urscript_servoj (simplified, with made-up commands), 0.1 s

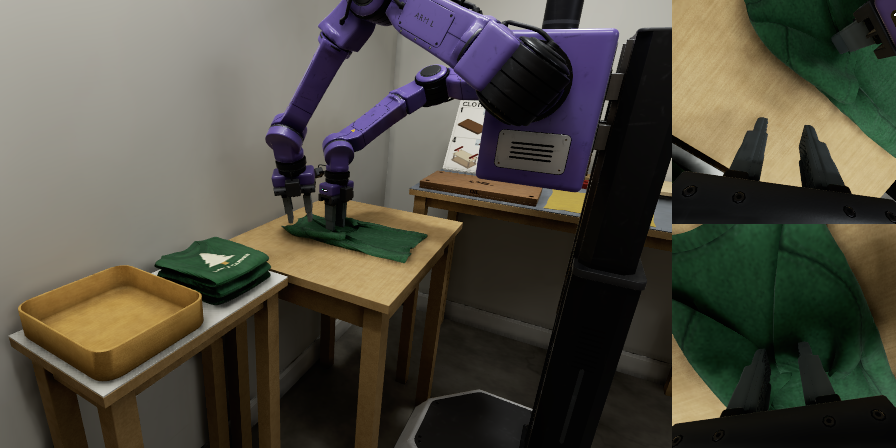R joints 90 11 57 74 81 68 52, 526 -43 749, 0 0 -100, -19 -98 0, 32. L joints 124 -10 2 90 43 -42 114, 533 124 819, 0 -26 -97, -86 -48 13, 36. Torso joints 732. Base. Camera -11 920 1149, 46 -82 -34, -87 -50 4
right: servoj([1.5633, 0.1952, 0.9972, 1.2930, 1.4131, 1.1938, 0.9162])
right: rq_move(168)
left: servoj([2.1617, -0.1679, 0.0418, 1.5646, 0.7474, -0.7250, 1.9843])
left: rq_move(158)
set_torso([0.732])
set_base([0.000, 0.000, 0.0000])

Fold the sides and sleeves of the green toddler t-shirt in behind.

right: servoj([1.5452, 0.1883, 0.9953, 1.2752, 1.4093, 1.1845, 0.9442])
